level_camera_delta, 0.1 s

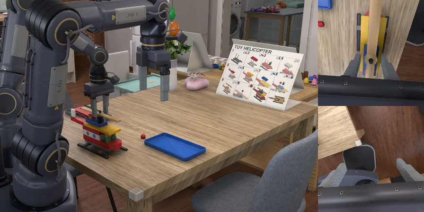R -16 336 1124, 0 100 0, 50 0 -87, 110. L -228 541 1526, 0 100 0, -69 0 -73, 44. Base. Camera 693, 0 32 95, 100 0 0

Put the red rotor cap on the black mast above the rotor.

R500500500 L500495500500500500500 B500500500
